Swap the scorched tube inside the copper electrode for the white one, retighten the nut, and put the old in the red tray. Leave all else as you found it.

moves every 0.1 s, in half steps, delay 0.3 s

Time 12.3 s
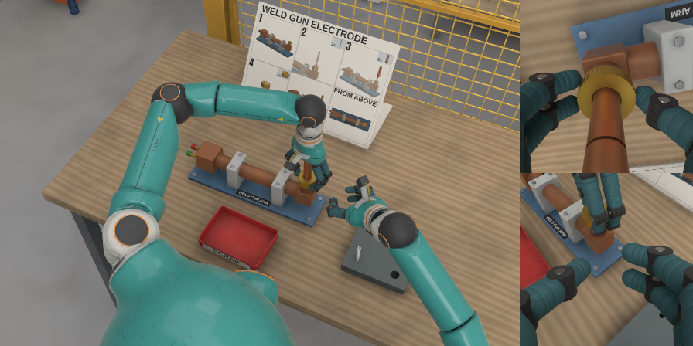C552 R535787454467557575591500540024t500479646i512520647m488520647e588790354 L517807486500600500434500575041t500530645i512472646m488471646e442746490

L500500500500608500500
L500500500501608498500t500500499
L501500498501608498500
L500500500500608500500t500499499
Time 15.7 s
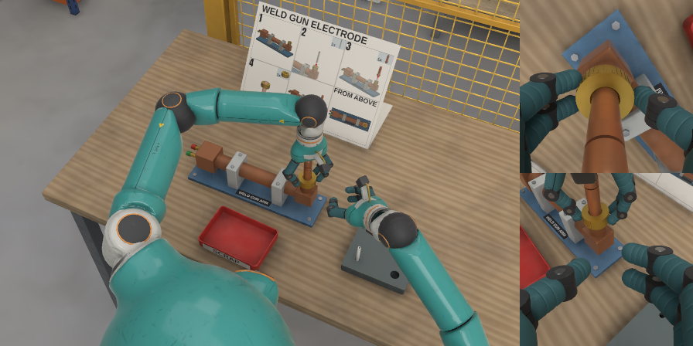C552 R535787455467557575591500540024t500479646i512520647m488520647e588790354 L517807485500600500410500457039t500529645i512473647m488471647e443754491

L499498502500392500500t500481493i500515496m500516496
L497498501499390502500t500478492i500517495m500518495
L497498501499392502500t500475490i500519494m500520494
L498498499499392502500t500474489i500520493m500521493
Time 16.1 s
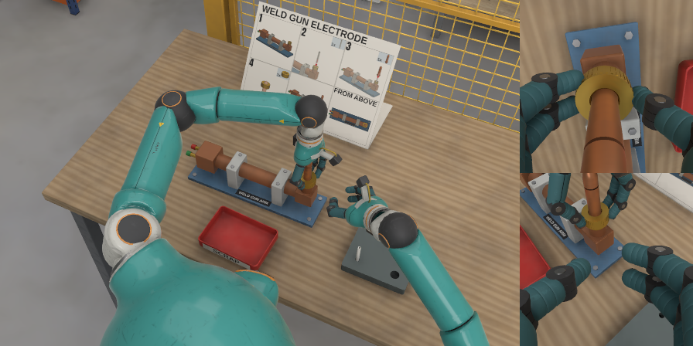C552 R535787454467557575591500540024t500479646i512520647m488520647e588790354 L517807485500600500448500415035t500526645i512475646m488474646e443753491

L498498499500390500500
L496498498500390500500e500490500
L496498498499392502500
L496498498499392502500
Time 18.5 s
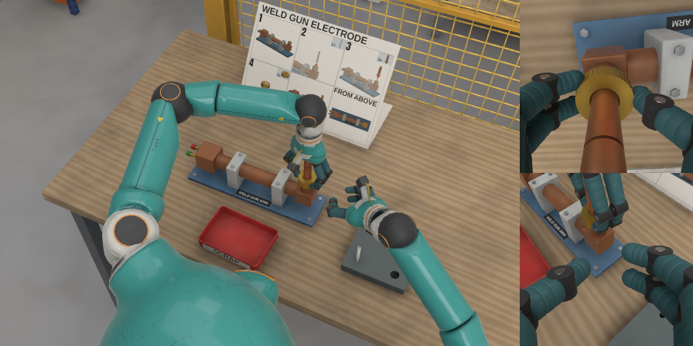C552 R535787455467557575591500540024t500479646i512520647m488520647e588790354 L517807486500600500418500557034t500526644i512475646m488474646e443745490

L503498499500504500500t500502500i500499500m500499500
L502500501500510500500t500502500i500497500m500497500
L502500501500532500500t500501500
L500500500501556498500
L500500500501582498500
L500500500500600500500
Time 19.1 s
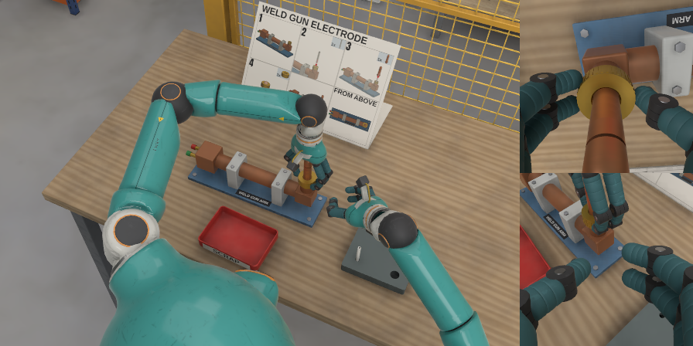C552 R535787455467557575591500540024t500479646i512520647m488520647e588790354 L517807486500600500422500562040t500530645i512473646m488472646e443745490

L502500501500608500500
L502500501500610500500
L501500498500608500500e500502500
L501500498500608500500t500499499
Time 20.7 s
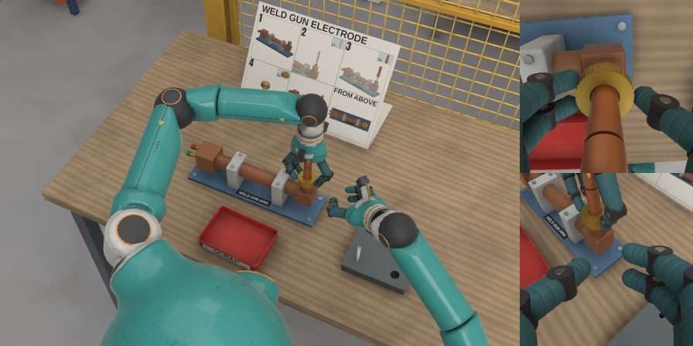C552 R535787455467557575591500540024t500479646i512520647m488520647e588790355 L517806485500600500577500437041t500530644i512472646m488471646e443751491

L500500500500608500500e498500499
L500500500501608498500
L500500500501610498500
L498502499500608500500t500501500i500499500
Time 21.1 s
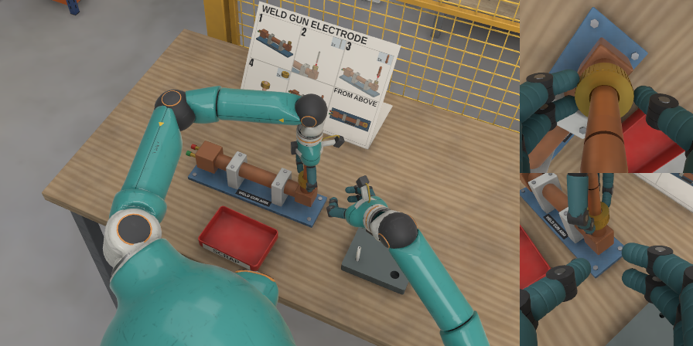C552 R535787455467557575591500540024t500479646i512520647m488520647e588790354 L517807485500600500505500400042t500530645i512471646m488471646e443752491

L500500500500608500500
L500500500500602500500
L500500500500562500500t500501500i500499500m500499500
L500500500500522500500t500501500i500499500
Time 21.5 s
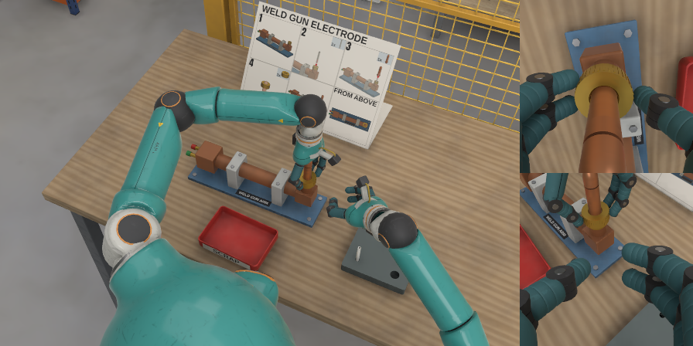C552 R535787455467557575591500540024t500479646i512520647m488520647e588790354 L517806485500600500430500429042t500530645i512471646m488471646e443753491

hold
hold
L500500500500498500500t500497500i500504500m500504500
Lt500496500
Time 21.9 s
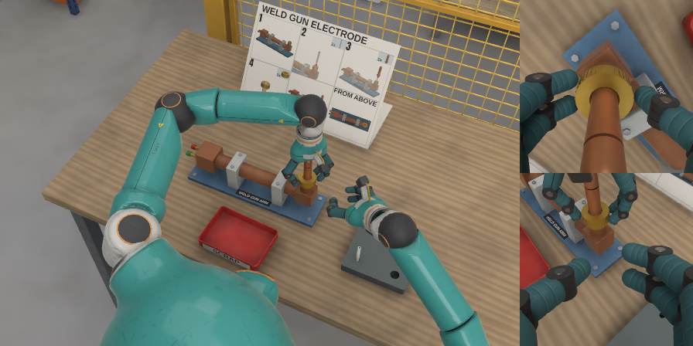C552 R535787455467557575591500540024t500479646i512520647m488520647e588790354 L517807485500600500408500461044t500531645i512470646m488470646e443754491

L500500500500496500500
L500500500500490500500t500496500i500504500m500499500
L500500500500468500500t500496499m500504499
L500500500500444500500t500485495i500511497m500512497e500492500
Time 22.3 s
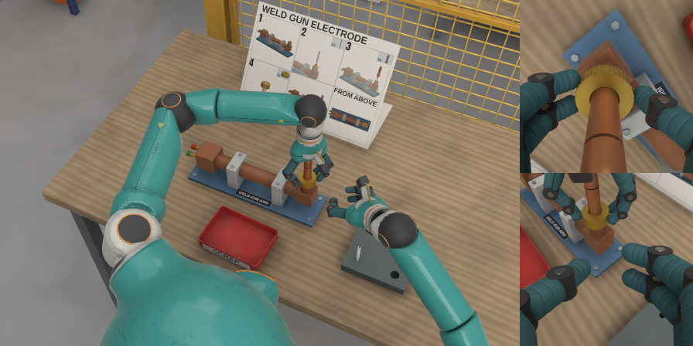C552 R535787455467557575591500540024t500479646i512520647m488520647e588790354 L517807485500600500408500460040t500529645i512473646m488472646e443754491

L499500502500418500500t500480493i500515495m500517495
L500498500499400502500m500516496
L500498500499394502500t500479493i500516495m500517495
L500498500500392500500t500477492i500518495m500519495
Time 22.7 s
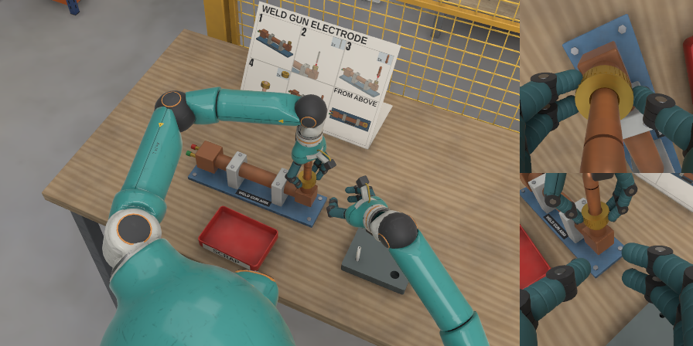C552 R535787455467557575591500540024t500479646i512520647m488520647e588790354 L517807485500600500425500434036t500527645i512474646m488473646e443753491

L498498499500390500500t500474490i500521494m500521494
L498498499500390500500t500473489i500521493m500522493
L498498499499390502500i500522493e499488497
L498498499499390502500
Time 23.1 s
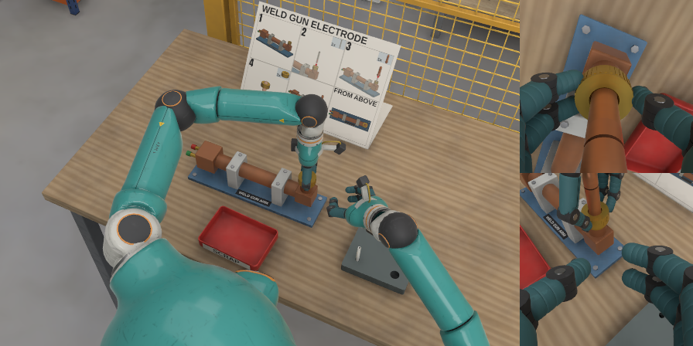C552 R535787455467557575591500540024t500479646i512520647m488520647e588790354 L517807485500600500497500400035t500526645i512475646m488474646e443753491

L498498499499392502500
L498498499499392502500t500475490i500521493
L496498498500390500500
L497498496500390500500
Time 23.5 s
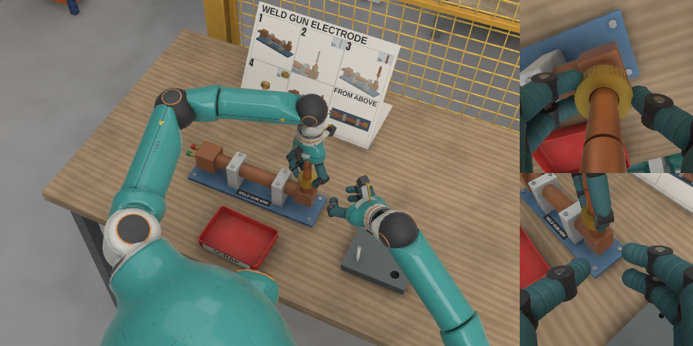C552 R535787455467557575591500540024t500479646i512520647m488520647e588790354 L518807486500600500572500431034t500526645i512475646m488474646e443751491

L497498496499392502500
L497498496499392502500
L499498497499392502500i500520493m500520493e500488500
L499498497500392500500
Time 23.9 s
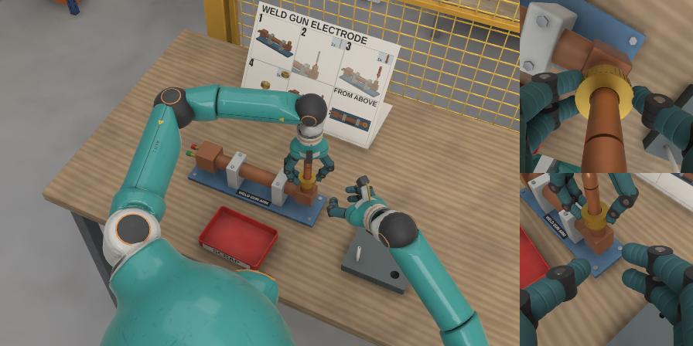C552 R535787455467557575591500540024t500479646i512520647m488520647e588790354 L517807486500600500600500507034t500526645i512475646m488474646e443750491

L500498496500390500500
L500498496500390500500
L500498496499392502500
L500498496497392501500
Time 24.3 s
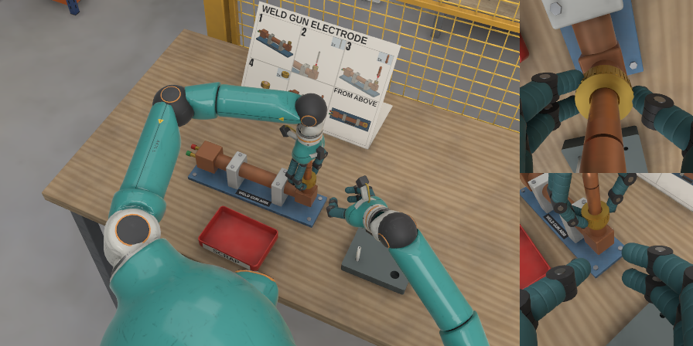C552 R535787455467557575591500541024t500479646i512520647m488520647e588790354 L517806486500600501562499578034t500526645i512475646m488474646e443748491

L502498496498392499500
L502498496500392500500e499486497
L502498496500390500500
L502498496500398500500
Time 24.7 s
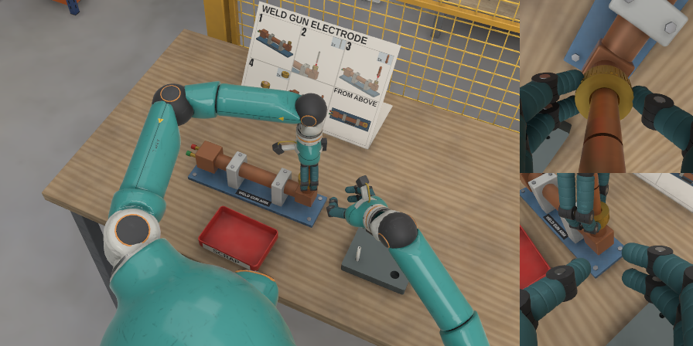C552 R535787455467557575591500540024t500479646i512520647m488520647e588790354 L517806486500600500484500599034t500526645i512475646m488474646e443747490

L501498498500438500500
L503498499500478500500
hold
hold
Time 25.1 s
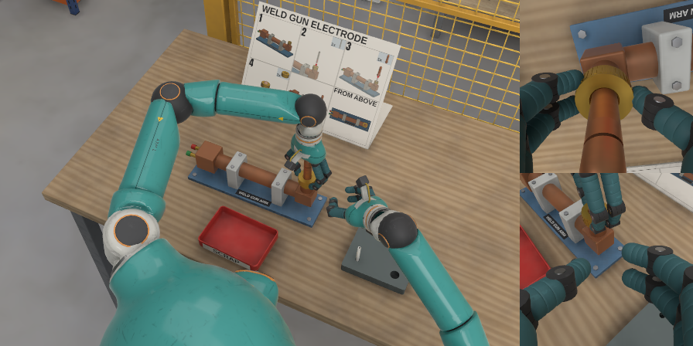C552 R535787455467557575591500540024t500479646i512520647m488520647e588790354 L517806486500600500419499559034t500526645i512475646m488474646e442745490

Lt500481493i500515495m500516495
L503498499498504499500t500493498i500505499m500505499
Lt500501500i500499500m500499500
L501500498500510500500t500502500i500498500m500498500
L500500500501532498500t500502500i500496500m500496500
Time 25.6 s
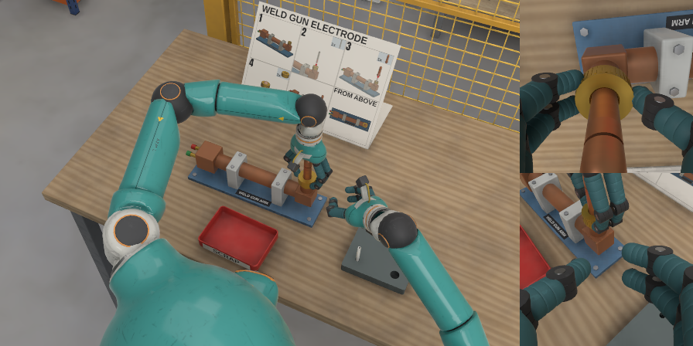C552 R535787455467557575591500540024t500479646i512520647m488520647e588790354 L517806486500600500418500558035t500527645i512475646m488474646e443745490

L500500500501556498500
L502500501500582500500t500501500
L502500501500600500500m500499500
L500500500500606500500
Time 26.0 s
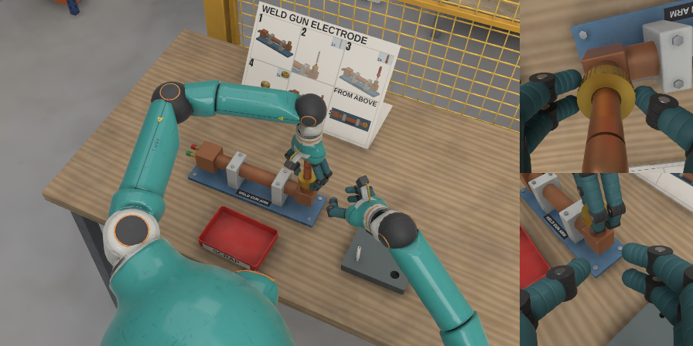C552 R535787454467557575591500540024t500479646i512520647m488520647e588790354 L517806486500600500429500571041t500530645i512472646m488471646e442745490

L500500500500608500500e500502500
L500500500501610498500
L501500498501610498500
L500500500500608500500
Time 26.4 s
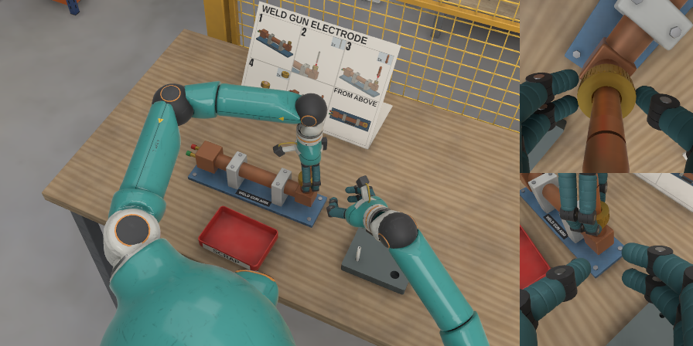C552 R535787455467557575591500540024t500479646i512520647m488520647e588790354 L517806486500600500497500600043t500531645i512471646m488470646e443747490

L500500500500608500500t500499500
L500500500500608500500
L500500500500610500500
L500500500501610498500e500500500
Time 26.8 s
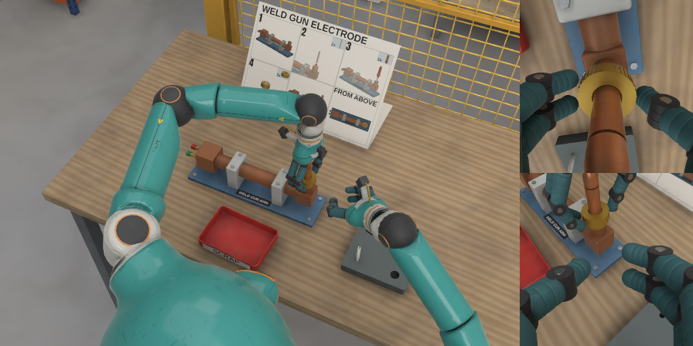C552 R535787455467557575591500540024t500479646i512520647m488520647e588790354 L517806486500600500579500562043t500531645i512471646m488470646e443749491

L501500498501608498500
L501500498500608500500
L500502500500608500500t500501500i500499500
L500500500498608499500
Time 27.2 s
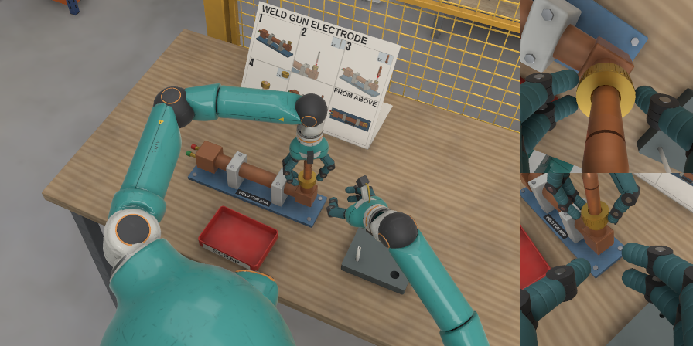C552 R535787455467557575591500540024t500479646i512520647m488520647e588790354 L517806486500600500600500493043t500530645i512471646m488470646e443750491

L498498499500610500500
L498500499501610498500t500501500i500499500m500499500
L500500500501608498500
L500500500500608500500e500500500
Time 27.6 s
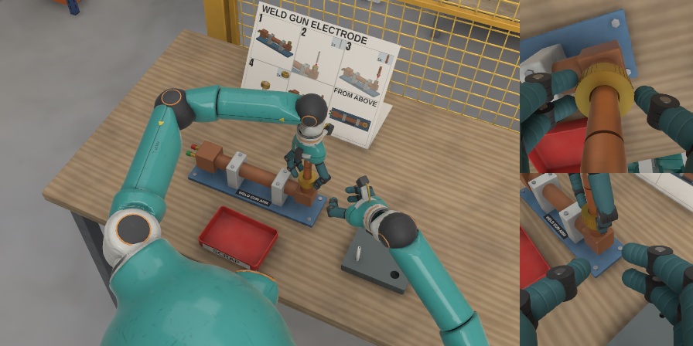C552 R535787455467557575591500540024t500479646i512520647m488520647e588790354 L517806485500600500554500416044t500531645i512470646m488470646e443752491

L500500500500610500500
L500500500500610500500
L500500500500608500500
L500500500500608500500
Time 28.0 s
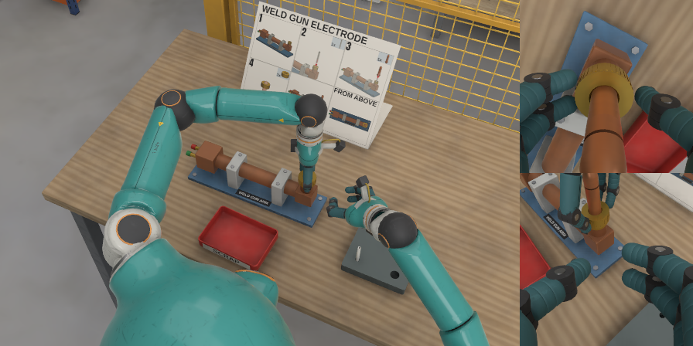C552 R535787455467557575591500540024t500479646i512520647m488520647e588790354 L517806485500600500484500401045t500531645i512469646m488469646e443752491

L499500502500602500500
L499500502500564500500
L500500500
hold
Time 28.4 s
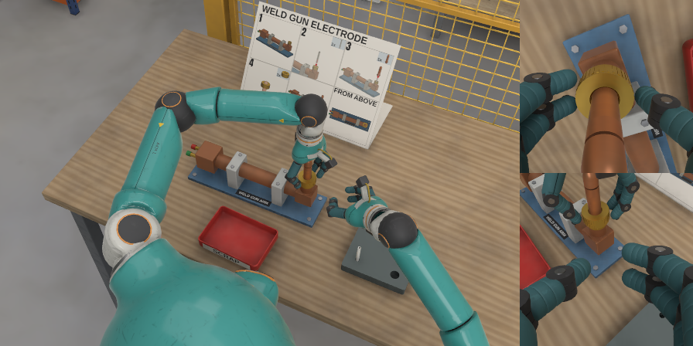C552 R535787455467557575591500540024t500479646i512520647m488520647e588790354 L517806485500600500417500445045t500531645i512469646m488469646e443753491

hold
Lt500497500i500504500m500504500
L500500500500498500500t500496500
L500500500500496500500i500504500m500504500
L500500500500490500500t500496500i500504500m500504500
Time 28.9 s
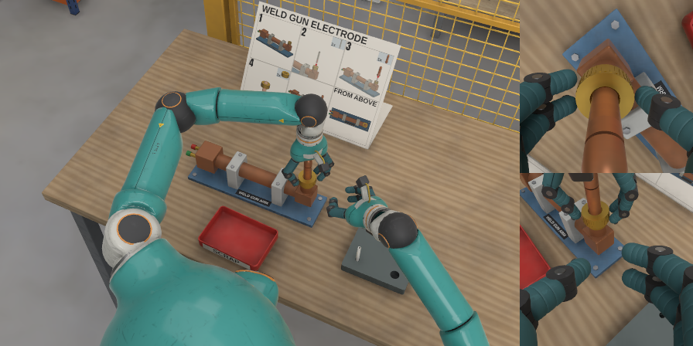C552 R535787455467557575591500540024t500479646i512520647m488520647e588790354 L517806485500600500408500461044t500531645i512470646m488469646e443754491

L500500500500470500500t500501500i500499500m500500501
L500500500500444500500t500490497i500507498m500508498e498492499
L500500500500418500500t500479493i500515495m500516495
L500498500500400500500t500472489i500522493m500522492
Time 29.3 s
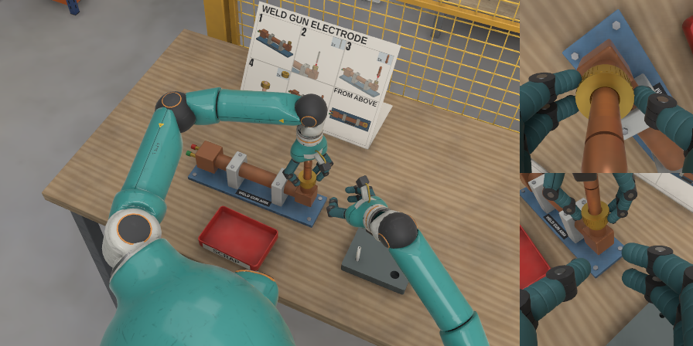C552 R535787455467557575591500540024t500479646i512520647m488520647e588790354 L517806485500600500411500454039t500528645i512473646m488472647e443754491

L500498500500394500500
L500498500500392500500t500473489i500522493m500522493
L500498500500390500500
L500498500500390500500
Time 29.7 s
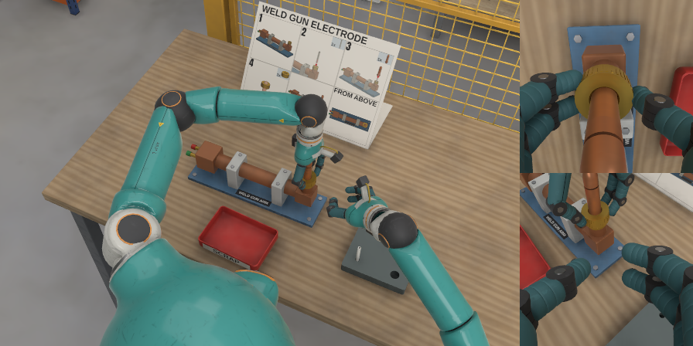C552 R535787455467557575591500540024t500479646i512520647m488520647e588790354 L517806485500600500457500410035t500526645i512475646m488474646e443753491

L500498500499392502500e500488500
L500498500499392502500
L498498499500390500500
L498498499500390500500
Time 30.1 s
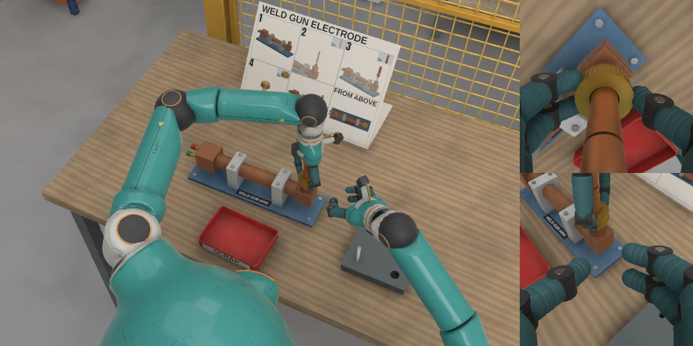C552 R535787455467557575591500540024t500479646i512520647m488520647e588790354 L517806485500600500538500407034t500526645i512475646m488474646e443752491

L498498499499390502500
L498498499499392502500
L499498497500392500500
L499498497500390500500
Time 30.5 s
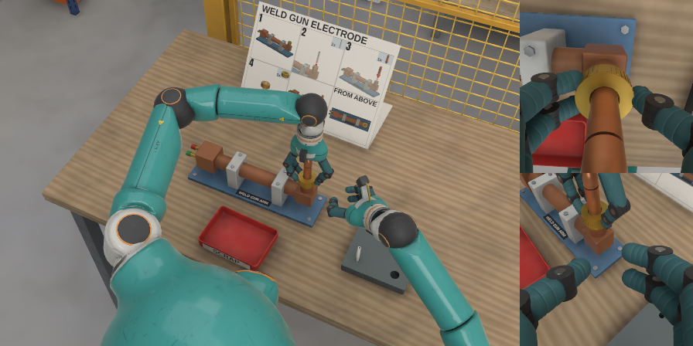C552 R535787455467557575591500540024t500479646i512520647m488520647e588790355 L517806486500600500594500466034t500526645i512475646m488474646e443751491

L499498497499390502500e501488498
L499498497499392502500
L499498497499392502500
L499498497500392500500
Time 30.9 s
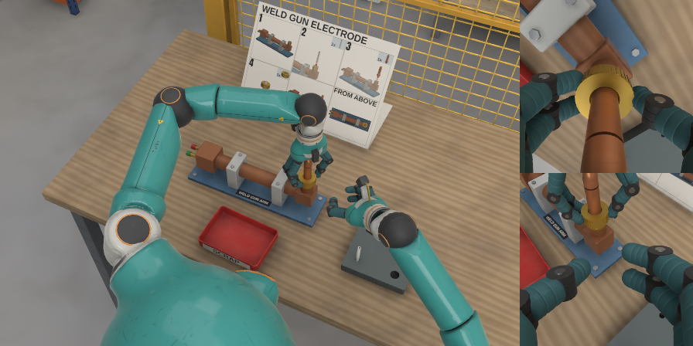C552 R535787455467557575591500540024t500479646i512520647m488520647e588790355 L517806486501600500588499547034t500526645i512475646m488474646e443750491

L499498497500392500500
L500498496499390502500
L500498496499390502500
L500498496500392500500e502486496
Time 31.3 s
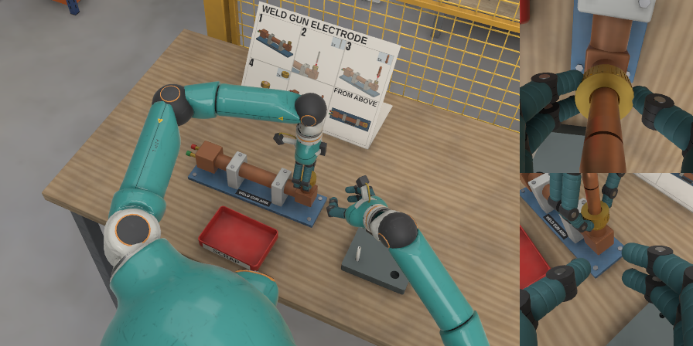C552 R535787455467557575591500540024t500479646i512520647m488520647e588790354 L517806486501600501526499597034t500526645i512475646m488474646e442748491

L500498496500392500500
L501498498498398499500
L501498498498436499500
hold
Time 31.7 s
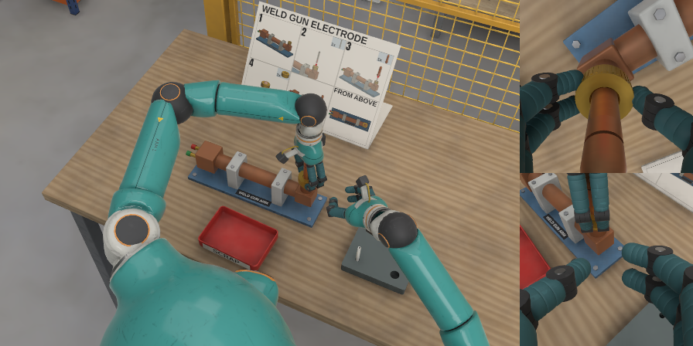C552 R535787455467557575591500540024t500479646i512520647m488520647e588790354 L517806486500600501446499584034t500526645i512475646m488474646e442746490

hold
L501498498500500500500
hold
Lt500479493i500516496m500517495
